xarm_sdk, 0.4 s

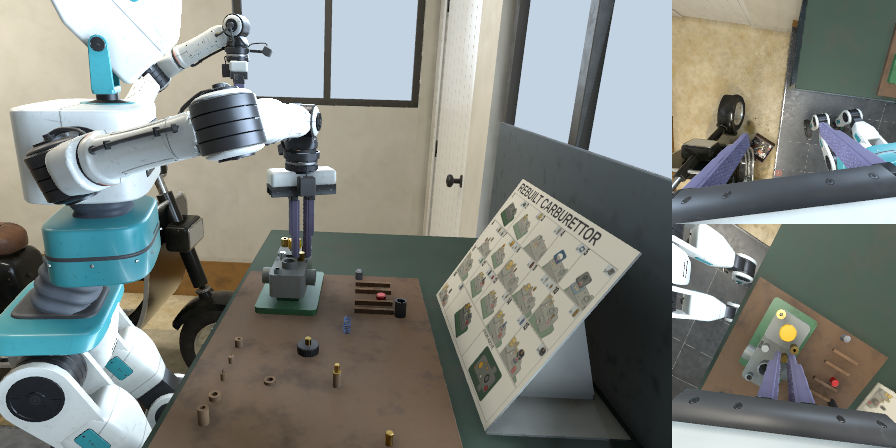R 435 -141 112, 0 0 -100, 99 12 0, 13. L 336 414 318, 0 0 -100, 0 -100 0, 128. Base. Camera 293 -1062 455, 21 93 -29, 98 -22 2
right.set_servo_cartesian([434.7, -140.7, 111.8, 180.0, 0.0, 96.8])
right.set_gripper_position(83)
left.set_servo_cartesian([336.4, 413.7, 317.5, 179.9, 0.0, 0.0])
left.set_gripper_position(850)
base.move(0.0, 0.0, 0.0)

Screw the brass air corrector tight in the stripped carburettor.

right.set_servo_cartesian([434.6, -140.5, 111.9, 180.0, 0.0, 61.9])
right.set_gripper_position(0)
left.set_servo_cartesian([336.5, 413.4, 317.8, 180.0, 0.0, 0.0])
